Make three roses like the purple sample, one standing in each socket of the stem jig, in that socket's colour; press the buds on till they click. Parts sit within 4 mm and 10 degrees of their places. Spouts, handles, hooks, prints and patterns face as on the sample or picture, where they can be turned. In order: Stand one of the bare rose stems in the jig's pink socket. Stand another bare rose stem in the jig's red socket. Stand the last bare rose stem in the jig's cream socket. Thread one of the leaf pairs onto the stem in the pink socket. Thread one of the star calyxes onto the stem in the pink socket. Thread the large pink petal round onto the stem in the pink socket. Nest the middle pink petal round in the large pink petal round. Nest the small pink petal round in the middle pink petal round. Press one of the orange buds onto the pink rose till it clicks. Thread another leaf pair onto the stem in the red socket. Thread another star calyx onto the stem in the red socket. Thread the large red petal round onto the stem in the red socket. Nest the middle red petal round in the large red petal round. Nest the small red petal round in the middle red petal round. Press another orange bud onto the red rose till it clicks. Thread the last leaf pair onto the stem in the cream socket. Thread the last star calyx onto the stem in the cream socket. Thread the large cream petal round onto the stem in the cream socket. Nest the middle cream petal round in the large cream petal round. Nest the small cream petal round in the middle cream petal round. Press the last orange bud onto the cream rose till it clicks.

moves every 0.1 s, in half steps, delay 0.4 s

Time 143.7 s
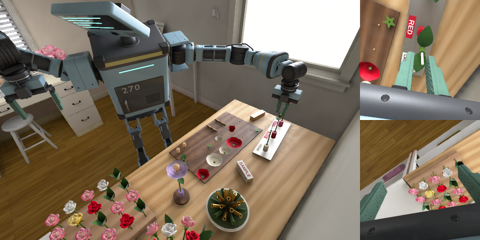C539 R367589384499600500593501537110e308542433 L612643435500600500578500437019e572592501

L393532487501496502500
L398540488501496502500
L398544488501494502500
L400548487e500510487
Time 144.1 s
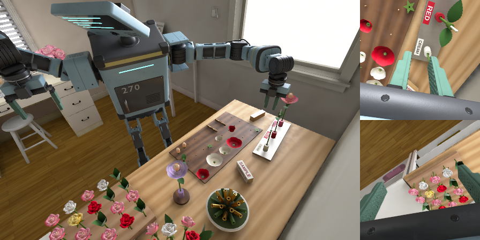C539 R367589384499600501593501537110e308542433 L592639433501600500580499440041e573591507

L402550488498496501500
L404552488498496501500
L407556489501496502500
L409558488501496502500
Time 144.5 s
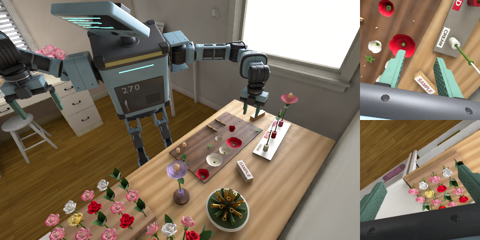C539 R367589384499600500593501537110e308542433 L570647430501600500582499443045e572594505

L409560488500496500500
L413562489500496500500
L420566490500494500500e486532454
L429566491
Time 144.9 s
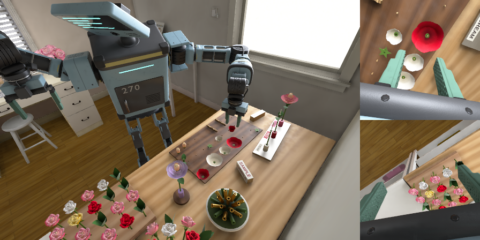C539 R367589384499600500593501537110e308542433 L549659427501600500584499446045e572599499

L454556495498498501500
L478546499
L496524499500498500500
L500508500
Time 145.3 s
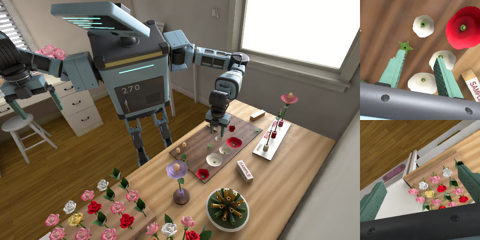C539 R367589384499600500593501537110e308542433 L531673424501600500586499449045e568607488

hold
hold
L500512500
L500524500
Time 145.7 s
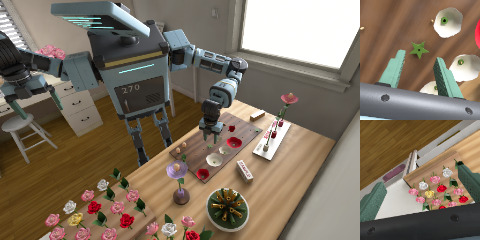C539 R367589384499600500593501537110e308542433 L527681424501600499587499450045e567610487

L500534500501500502500
L502534499
L500532500
L500526500
